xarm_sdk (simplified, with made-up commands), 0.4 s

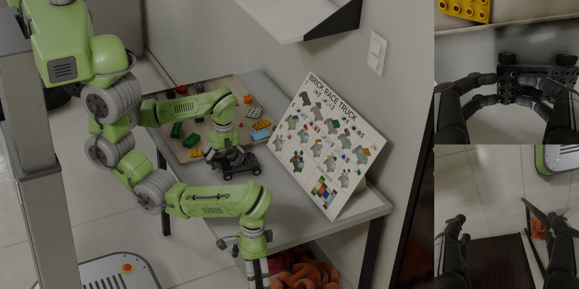R 309 -529 102, 0 0 -100, 14 99 0, 126, tips 18 -74 147, 18 74 147, -18 74 147, -18 -74 147. L 466 -24 30, 3 -1 -100, 99 -14 3, 27, tips 18 22 128, 18 -20 128, -18 -20 128, -18 22 128. Base. Camera -258 -1593 1439, 32 73 -61, 91 -41 0
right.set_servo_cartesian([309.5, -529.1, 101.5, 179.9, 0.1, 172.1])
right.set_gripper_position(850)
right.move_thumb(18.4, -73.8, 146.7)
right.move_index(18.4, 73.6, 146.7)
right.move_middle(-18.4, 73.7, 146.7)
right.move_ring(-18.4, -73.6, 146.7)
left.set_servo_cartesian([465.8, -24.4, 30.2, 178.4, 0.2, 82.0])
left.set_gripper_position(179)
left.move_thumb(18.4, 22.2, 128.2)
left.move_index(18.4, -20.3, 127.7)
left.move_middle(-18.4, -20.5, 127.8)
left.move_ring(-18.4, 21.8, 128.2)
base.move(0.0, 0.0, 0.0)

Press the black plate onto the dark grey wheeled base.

right.set_servo_cartesian([311.6, -529.7, 100.5, 179.9, -0.1, 172.1])
left.set_servo_cartesian([463.1, -24.0, 28.2, 179.8, -0.1, 81.9])
left.set_gripper_position(189)
left.move_thumb(18.4, 23.7, 128.4)
left.move_index(18.4, -21.2, 127.9)
left.move_middle(-18.4, -21.4, 128.0)
left.move_ring(-18.4, 22.7, 128.4)
base.move(-0.1, 0.2, 0.0)
